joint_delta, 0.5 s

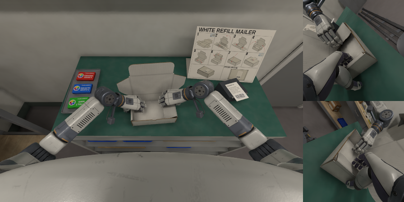R joints 17 32 -36 103 66 -64 -68, 461 -94 852, 27 9 -96, -9 99 7, 55, tips 15 10 124, 21 83 125, 4 78 125, -12 78 122, -28 81 109. L joints 15 32 -39 104 54 -63 -52, 439 96 820, 18 4 -98, -9 100 2, 72, tips 15 -4 124, 21 -91 126, 4 -90 125, -13 -91 122, -28 -93 108. Torso joints 790. Base. Head 0 60. Camera 116 0 1485, 50 0 -87, 0 -100 0

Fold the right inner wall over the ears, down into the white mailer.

R505504492496481493506483t501511499i500491499m500495499r500494500l500494500 L501498498498497499501501t500501500i500497499m500500500r500500500l500500500 B500500500
